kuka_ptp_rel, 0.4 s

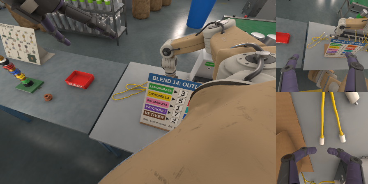R joints 72 68 -104 85 -74 -6 173, 237 -546 48, -25 -11 -96, 40 -91 0, 26, tips 0 -22 130, 0 21 131. L joints 141 -10 -108 71 -30 43 -116, 365 -166 502, 11 -57 -82, -83 -51 25, 126, tips 0 75 146, 0 -74 147. Torso joints 605. Base. Head -45 52. Camera 69 -57 647, 43 -43 -79, -71 -71 0

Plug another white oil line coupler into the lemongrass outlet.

R: PTP_REL {A1 -5.49, A2 -2.81, A3 -1.01, A4 -5.46, A5 6.82, A6 0.31, A7 -3.26}
R: GRIP(26.6)
L: PTP_REL {A1 -0.01, A2 -0.10, A3 -0.03, A4 -0.14, A5 0.01, A6 0.06, A7 0.00}
